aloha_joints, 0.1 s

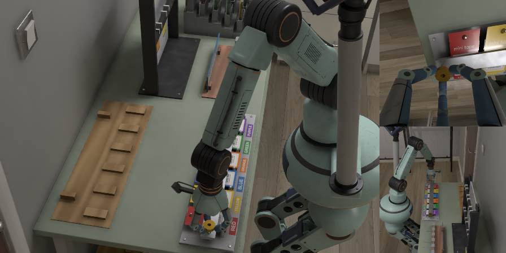R joints -55 28 114 -13 34 -166, 237 369 873, 0 1 -100, -63 -78 0, 28, tips 0 -22 146, 20 12 146, -19 11 146. Torso joints 255. Base. Camera 104 1310 2121, 14 -72 -68, -98 -19 0
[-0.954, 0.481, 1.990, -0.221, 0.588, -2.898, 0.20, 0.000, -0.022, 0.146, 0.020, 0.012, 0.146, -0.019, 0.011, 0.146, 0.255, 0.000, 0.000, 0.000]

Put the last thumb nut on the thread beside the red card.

[-0.947, 0.490, 1.988, -0.222, 0.580, -2.859, 0.09, 0.000, -0.016, 0.144, 0.014, 0.007, 0.143, -0.013, 0.008, 0.143, 0.255, 0.000, 0.000, 0.000]
